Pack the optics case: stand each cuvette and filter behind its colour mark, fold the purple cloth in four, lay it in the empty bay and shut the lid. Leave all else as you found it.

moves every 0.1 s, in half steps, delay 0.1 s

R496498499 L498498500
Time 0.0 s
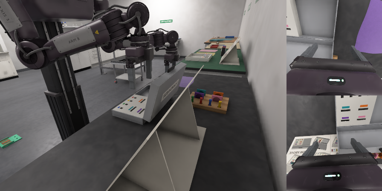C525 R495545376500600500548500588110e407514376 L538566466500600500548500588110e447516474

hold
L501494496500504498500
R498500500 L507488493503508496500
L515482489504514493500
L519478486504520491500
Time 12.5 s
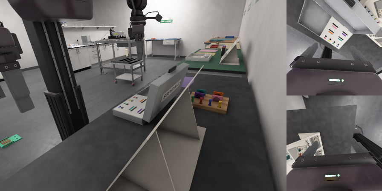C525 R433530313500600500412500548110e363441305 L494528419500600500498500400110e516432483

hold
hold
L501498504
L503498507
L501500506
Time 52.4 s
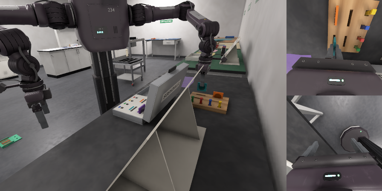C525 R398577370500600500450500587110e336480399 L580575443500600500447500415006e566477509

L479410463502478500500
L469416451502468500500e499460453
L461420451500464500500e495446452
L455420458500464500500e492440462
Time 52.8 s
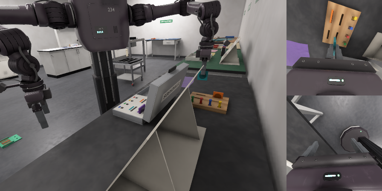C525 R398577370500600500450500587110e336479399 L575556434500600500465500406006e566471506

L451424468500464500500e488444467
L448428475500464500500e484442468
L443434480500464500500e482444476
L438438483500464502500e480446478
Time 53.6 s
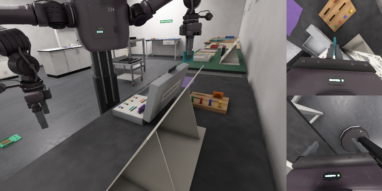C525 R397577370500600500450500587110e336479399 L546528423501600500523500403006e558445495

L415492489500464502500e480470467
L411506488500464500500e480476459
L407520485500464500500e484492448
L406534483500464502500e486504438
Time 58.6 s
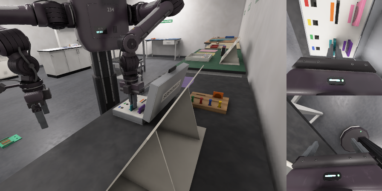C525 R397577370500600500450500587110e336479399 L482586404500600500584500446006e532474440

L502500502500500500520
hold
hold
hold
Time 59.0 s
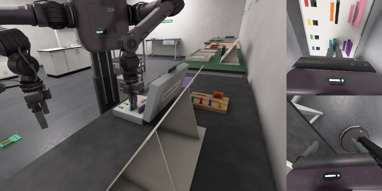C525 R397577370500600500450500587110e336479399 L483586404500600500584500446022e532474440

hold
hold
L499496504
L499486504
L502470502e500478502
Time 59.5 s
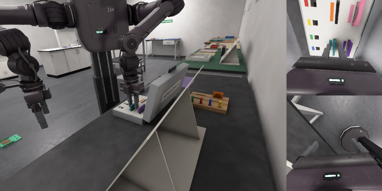C525 R397577370500600500450500587110e336479399 L482586404500600500584500446026e532474440

L507444504e506460509
L513422509500502500500
L529412516500508500500
L547408520500512500500
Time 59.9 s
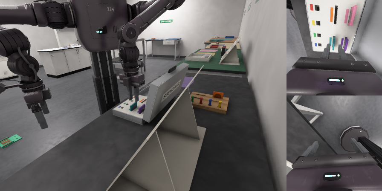C525 R397577370500600500450500587110e336479399 L484572405500600500583500445026e537463445

L557408522500516500500e537438557
L560410525500516500500e534438562
L564414525500516500500
L568416526500518500500
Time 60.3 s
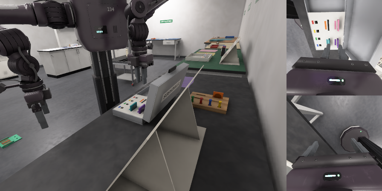C525 R397577370500600500450500587110e336479399 L497552409500600500576500436026e546449460

L574422527502520498500
L578428526502522498500
L587436526500524500500e519474575
L592446527500526500500e518480573
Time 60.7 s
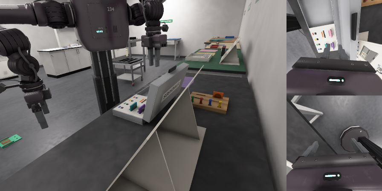C525 R397577370500600500450500587110e336479399 L514535415500600500565500424026e552442478

L598460528500530500500e517492565
L603474527500532498500e515500556
L605494526500532498500e513508546
L605510524500534500500e513514535
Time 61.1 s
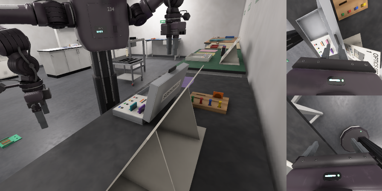C525 R397577370500600500450500587110e336479399 L536527420500600500546500411026e556442492

L604528521500534500500e514518523
L600542518500534498500
L594556517500534498500
L587564516498534498500
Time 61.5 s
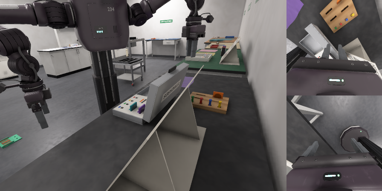C525 R397577370500600500450500587110e336479399 L556533424500600500525500403026e558446496

L581570514498534498500e521552498
L579574514500534498500e522560492
L575580513500534500500e517560485
L571580510498536500500e514560482
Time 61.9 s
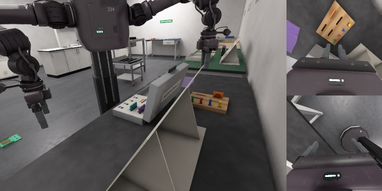C525 R397577370500600500450500587110e336479399 L575548427500600500500500400026e562456496

L567580512498538498500e511560484
L560576514498538498500e508554481
L553566513500538500500e504550478
L547554512500538500500e502540480
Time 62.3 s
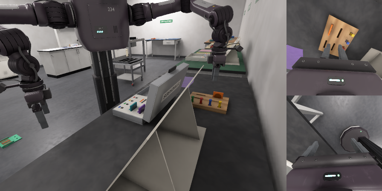C525 R398577370500600500450500587110e336479399 L590566429500600500472500404026e565468493

L534540513498534500500e499528484
L524530511498528498500e500522490
L513526507498518498500e500526492
L503526505500506500500
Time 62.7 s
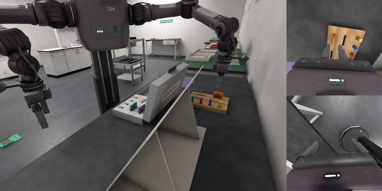C525 R398577370500600500450500587110e336479399 L599576431500600500449500414026e565475491

L500514502
hold
L498498502
hold
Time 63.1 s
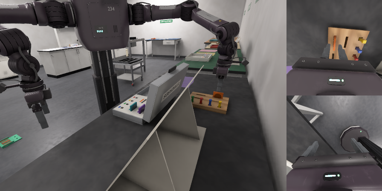C525 R398577370500600500450500587110e336478399 L599580432500600500446500416026e565478490

hold
hold
L498498500
hold
hold
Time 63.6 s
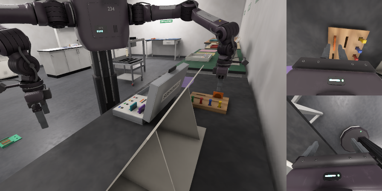C525 R398577370500600500450500587110e336478399 L599580432500600500447500415026e565478490

hold
L498506502
L498514502
L498524502
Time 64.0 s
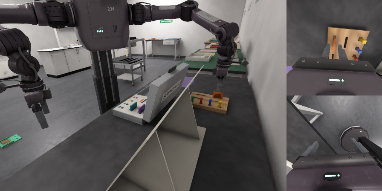C525 R398577370500600500450500587110e336478399 L599581431500600500446500416026e565478490

L500530502
L500526502
L498518500
hold
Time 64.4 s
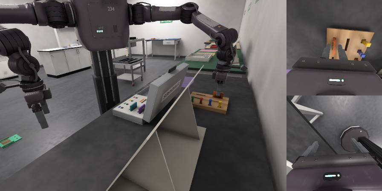C525 R398577370500600500450500587110e336478399 L599588431500600500447500415026e565482487

L498500502
L499498504500500500474
hold
hold
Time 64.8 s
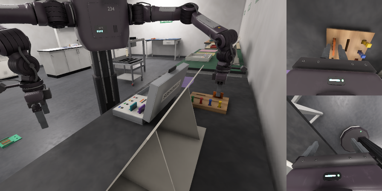C525 R398577370500600500450500587110e336478399 L599588431500600500447500415026e565482487

hold
hold
hold
hold
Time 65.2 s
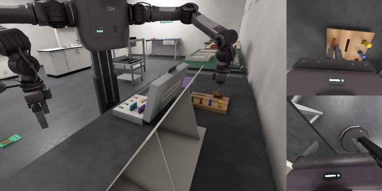C525 R398577370500600500450500587110e336478399 L599588431500600500447500416006e565482487

hold
L498486502
L498470502
L500444502
L498422502500498500500
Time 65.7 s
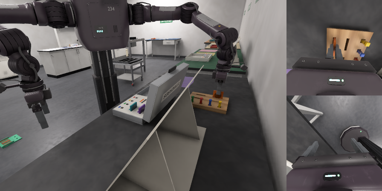C525 R398577370500600500450500587110e336478399 L599584431500600500447500416006e565479490

L488414500500490500500
L476422497500482500500
L464436497500474500500
L454446497500466500500
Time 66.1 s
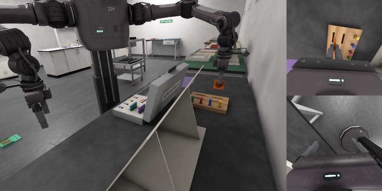C525 R398577370500600500450500587110e336478399 L596566431501600500455500411006e566473495

L445444497500462500500e498472512
L439438498500462500500e496462511
L433430501500462500500e494458509
L428426504500462502500e493460513
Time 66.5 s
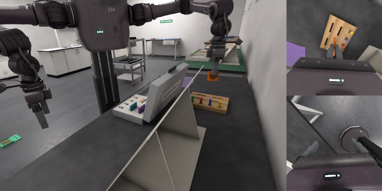C525 R398577370500600500450500587110e336479399 L585555430501600500478500402006e565468499

L423426505500462502500e490454508
L420430504502462502500e485444501
L414434503502462502500e484446499
L410442502500462500500e482450496
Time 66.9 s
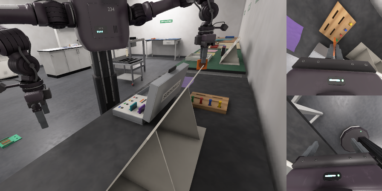C525 R398577370500600500450500587110e336479399 L569539430501600499507499400006e563457503

L406452501500462500500e481450492
L402464502500462502500e482460486
L400482502500462502500e491482476
L396500497500462502500
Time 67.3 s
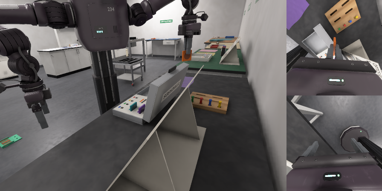C525 R397577370500600500450500587110e336479399 L548529430501600500536499407006e559447503

L397520495500462502500
L399538494500464502500
L406556491500468502500
L414566491500472502500
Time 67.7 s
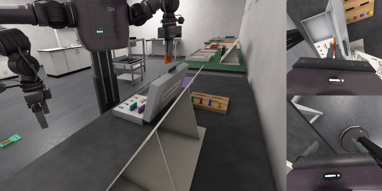C525 R397577370500600500450500587110e336479399 L523534429501600500563499422006e558447489

L420576490500474502500e488518420
L426582491498476502500e480526416
L433586490498478502500e477538414
L441588490500480502500e476548418
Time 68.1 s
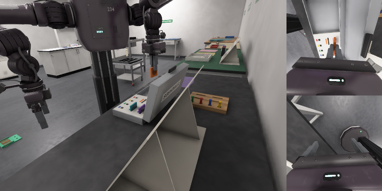C525 R397577370500600500450500587110e336479399 L508549427501600500575499434006e555451475

L449584492500482502500e476552428
L458578494498484500500e474550438
L474568497
L489558502
